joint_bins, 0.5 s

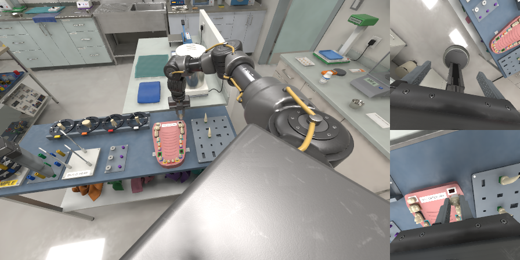R joints 83 43 -105 70 -70 2 -25, 572 -431 103, -1 0 -100, -61 -79 0, 22. L joints 138 20 -100 125 -67 40 -160, 371 113 462, 0 0 -100, 0 -100 0, 110. Torso joints 909. Base. Head -47 52. Camera 103 -55 714, 43 -45 -78, -73 -69 0

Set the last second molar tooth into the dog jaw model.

119 120 127 115 136 128 124 0 128 129 128 128 128 128 127 255 128 128 128 128 128 128
